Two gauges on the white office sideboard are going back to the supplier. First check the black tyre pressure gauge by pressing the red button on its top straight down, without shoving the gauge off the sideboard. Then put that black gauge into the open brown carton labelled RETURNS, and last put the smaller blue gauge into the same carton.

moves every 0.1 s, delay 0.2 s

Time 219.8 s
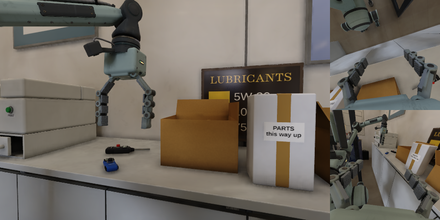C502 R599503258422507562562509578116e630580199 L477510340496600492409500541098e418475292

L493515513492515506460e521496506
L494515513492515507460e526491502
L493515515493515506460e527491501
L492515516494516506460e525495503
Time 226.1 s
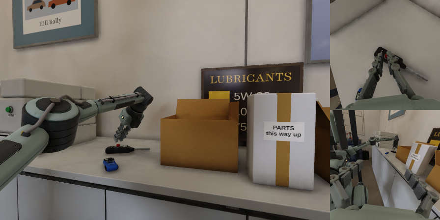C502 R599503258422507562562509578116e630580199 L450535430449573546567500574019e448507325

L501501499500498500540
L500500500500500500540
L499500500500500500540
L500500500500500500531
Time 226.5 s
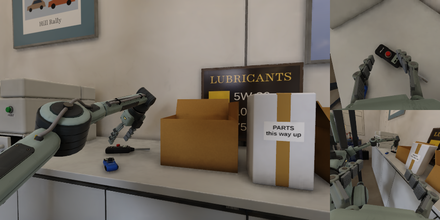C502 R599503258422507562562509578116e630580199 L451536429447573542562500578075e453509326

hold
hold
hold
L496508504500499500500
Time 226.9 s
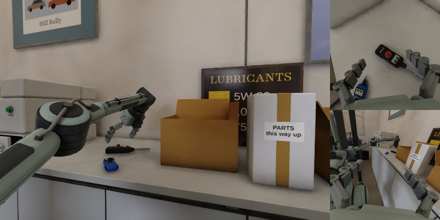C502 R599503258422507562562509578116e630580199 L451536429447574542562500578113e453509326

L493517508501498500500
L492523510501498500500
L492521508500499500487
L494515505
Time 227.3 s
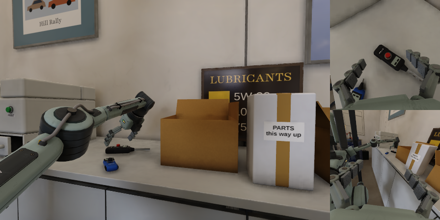C502 R599503258422507562562509578116e630580199 L449540431446573542561500579113e454511326

L496510503
L498505501
hold
hold
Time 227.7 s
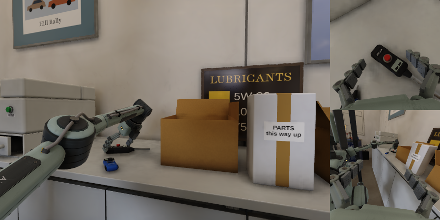C502 R599503258422507562562509578116e630580199 L446547433446573541560500580113e454516328

L500500500500499500460
L500500500500499500460
L500501500500500500460
L500501500500500500460
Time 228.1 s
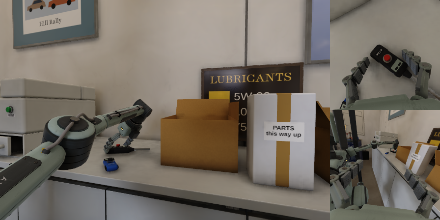C502 R599503258422507562562509578116e630580199 L446546433446573541560499580091e454516328

L500502500499500501490
L500502500499500501460
L500502500499501500490
L500501500500501500460
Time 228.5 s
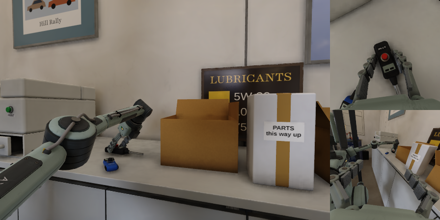C502 R599503258422507562562509578116e630580199 L446546433445573541559500580047e454516328

L500501500500500500490
L500501501500500500490
L500501501500500500490
hold
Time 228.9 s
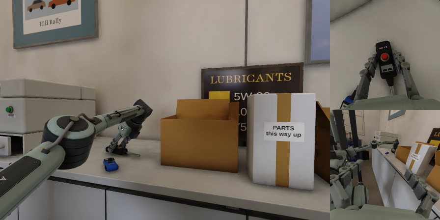C502 R599503258422507562562509578116e630580199 L446546433445573541560500580045e454516328

hold
hold
hold
L500489499500501500500
L502476498500503501500
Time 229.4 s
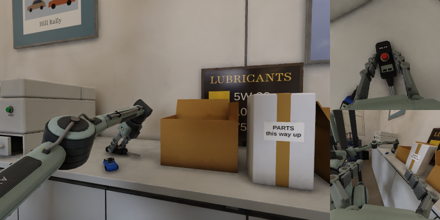C502 R599503258422507562562509578116e630580199 L446546433445573541560500580044e454516328

L505460494501506501500e495474493
L509451491502508502500
L510448489502511502500
L514450489501513502500
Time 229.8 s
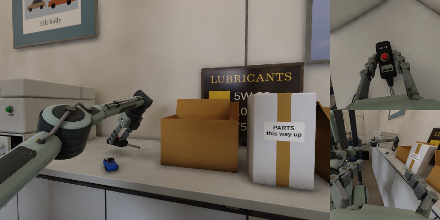C502 R599503258422507562562509578116e630580199 L448534432447572545565500576044e453510326

L519452490501515501500
L525455492501516501500
L531461494501517501500
L536468496500518501500e507485491
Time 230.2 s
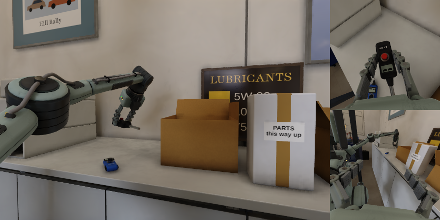C502 R599503258422507562562509578116e630580199 L455513427456570557579500561044e446498320

L540475497500518501500e511489493
L541479498500518500500e514493495
L542483498500518500500e514496497
L542484497500518501500e514496497
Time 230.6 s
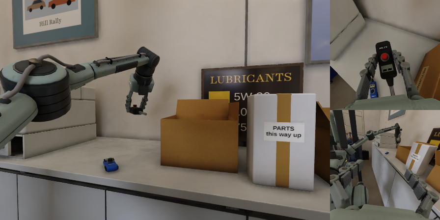C502 R599503258422507562562509578116e630580199 L471500425472569566593501537044e449492317

L543486496501518501500
L543486496501518501500
L543488496501518501500
L545490497502518501500
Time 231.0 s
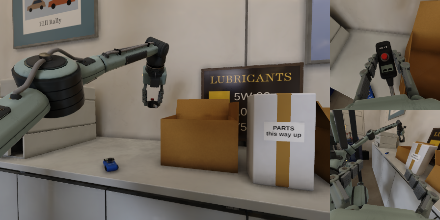C502 R599503258422507562562509578116e630580199 L488494424488569571599502514044e456490315

L545493498504517501500
L546496500505517500500
L546502502506516500500
L543508505506514499500
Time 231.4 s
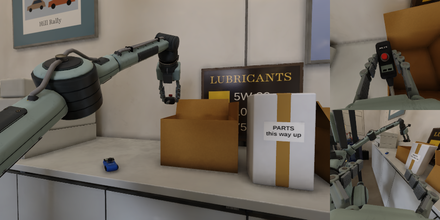C502 R599503258422507562562509578116e630580199 L510490423509566574599504484044e463491315

L533511505504510499500e504508503
L521510504502506499500e502505501
L509506502501503499500e499502502
Le498501501
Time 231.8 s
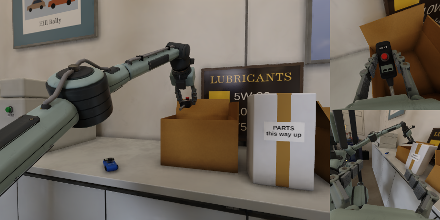C502 R599503258422507562562509578116e630580199 L526494425523561576594505466044e467494316

L499499500
hold
L501500500
L502508505502503499500
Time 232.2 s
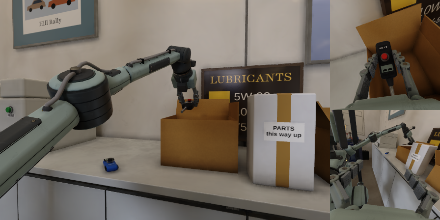C502 R599503258422507562562509578116e630580199 L528495425525560576593505465044e467495317

L503518511503505497500
L503532509500505498500
L506543503496505499500
L509547501492505501500
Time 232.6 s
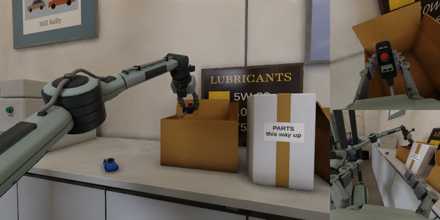C502 R599503258422507562562509578116e630580199 L529501428530558576592503461044e463497319

L509548502490504502500e515518507
L508545501493503502500e505515506
L506539497497502501500e491512507
L509531491495501502500e502507504
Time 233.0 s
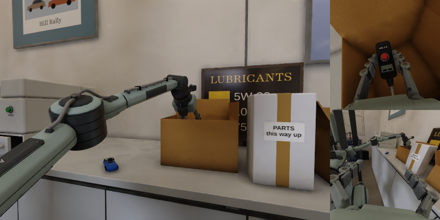C502 R599503258422507562562509578116e630580199 L532522429534567566589500454044e462505323

L516525486491499505500
L520520486490497506500
L518520490491497505500
L511520495494498503500
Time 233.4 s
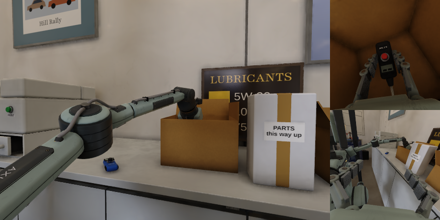C502 R599503258422507562562509578116e630580199 L537534426532573560589500454044e465510324

L506519497497499502500
L501513499
L500509499
hold
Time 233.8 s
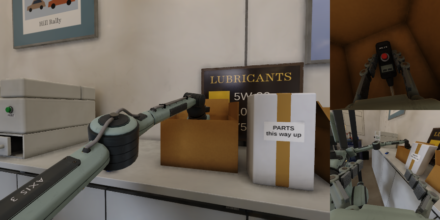C502 R599503258422507562562509578116e630580199 L542544423526580554590500457044e478514323

hold
hold
L500500500500500500500
hold
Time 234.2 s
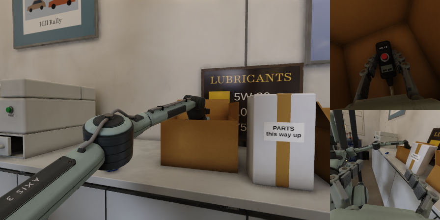C502 R599503258422507562562509578116e630580199 L542545423526579555590500457044e475514324

hold
hold
L501500500500500500516
hold
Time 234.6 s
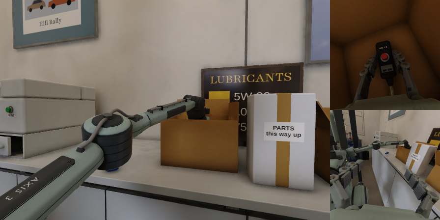C502 R599503258422507562562509578116e630580199 L542545423526579555590500457044e475514324

L500500500
hold
hold
hold
hold
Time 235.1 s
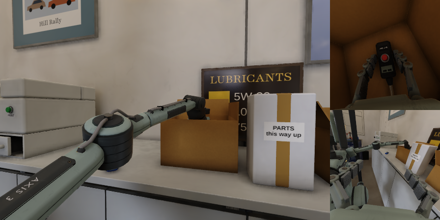C502 R599503258422507562562509578116e630580199 L542545423526579555590500457058e475514324

hold
L498489497499499501504
L496476495499498500500
L493462490502497499500
L488455486504495498500
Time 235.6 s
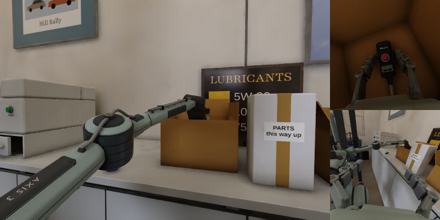C502 R599503258422507562562509578116e630580199 L542544423526580555590500457060e476514323

L482452483504493498500e469469494
L479453482504492498500e472469491
L475455482503491499500e474472489
L470459482502490499500e476474488
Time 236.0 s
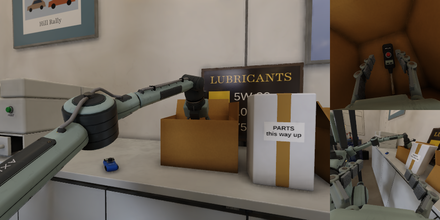C502 R599503258422507562562509578116e630580199 L537525417523577560593500464064e467503321

L465464482501488500500
L460469482499487501500
L455476482498487501500
L451483482498486500500
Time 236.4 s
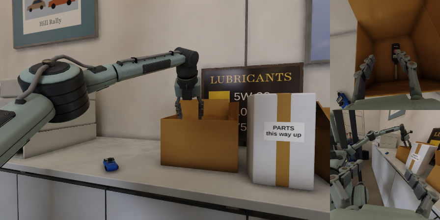C502 R599503258422507562562509578116e630580199 L524506409514574566598500479064e456491316

L449490482499485500500e466488488
L449496481498485501500e465490487
L449504480498486501500e464495489
L450511480497486500500e463499489
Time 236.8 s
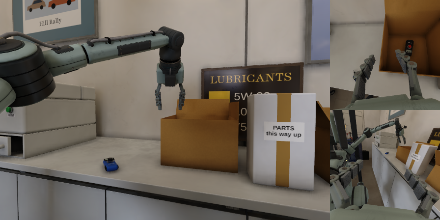C502 R599503258422507562562509578116e630580199 L503498401500574567600500500064e442485311

L453520480497486500500
L456527479496487500500
L460533480496488500500
L463537482496488500500
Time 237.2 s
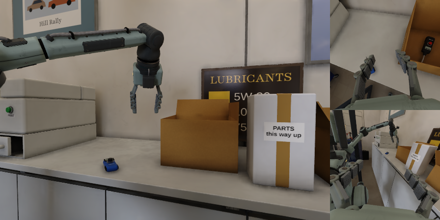C502 R599503258422507562562509578116e630580199 L482502392486576564598500521064e425484306

L466541484496489500500e474513495
L470542486496490500500e476514495
L476539491496493500500e481514498
L482536497497495500500
